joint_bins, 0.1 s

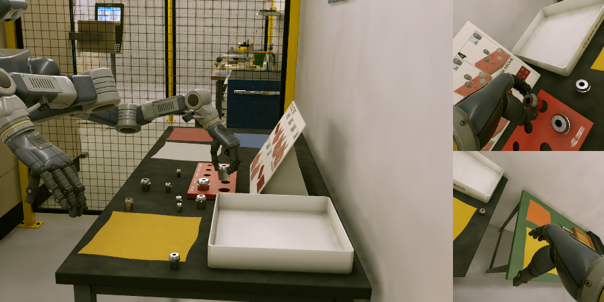R joints -19 106 69 122 -77 -98 -85, 360 -393 213, 0 0 -100, 96 -28 0, 96, tips 15 -12 123, 21 106 124, 4 106 125, -13 107 122, -28 104 102. L joints 39 72 -63 68 66 -71 -6, 644 222 95, -1 0 -100, -89 45 1, 33, tips 15 -21 124, 24 -69 125, 7 -69 126, -10 -43 56, -22 -42 51. Torso joints 537. Base. Camera 721 -1202 554, -5 96 -27, 100 6 2

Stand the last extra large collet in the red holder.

128 128 128 128 128 128 128 255 128 128 128 128 128 128 128 128 128 128 128 128 128 128 128 128 125 127 126 126 131 126 48 128 128 128 128 128 128 128 128 128 128 128 128 128 128 128 128 128 128 128
